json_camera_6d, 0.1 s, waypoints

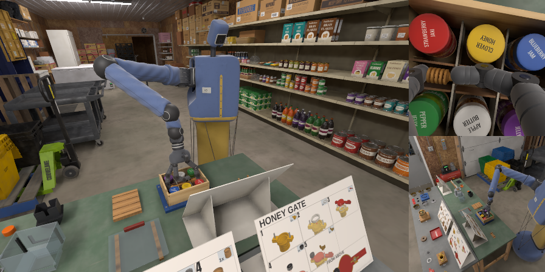R -103 237 953, 15 98 13, -86 20 -46, 86, tips 0 -79 177, 15 -19 145, -15 79 178. Base. Camera 1485, -2 -90 -44
{"arm": {"position": [-0.103, 0.237, 0.953], "rotation": [0.479, 0.044, -0.877, -0.864, 0.196, -0.463], "gripper": 0.086, "thumb": [0.000, -0.079, 0.177], "index": [0.015, -0.019, 0.145], "middle": [-0.015, 0.079, 0.178]}, "base": [0.000, 0.000, 0.000]}

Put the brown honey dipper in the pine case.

{"arm": {"position": [-0.103, 0.237, 0.953], "rotation": [0.475, 0.031, -0.879, -0.865, 0.200, -0.460], "gripper": 0.092, "thumb": [0.000, -0.084, 0.177], "index": [0.015, -0.019, 0.146], "middle": [-0.015, 0.082, 0.178]}, "base": [0.000, 0.001, 0.000]}
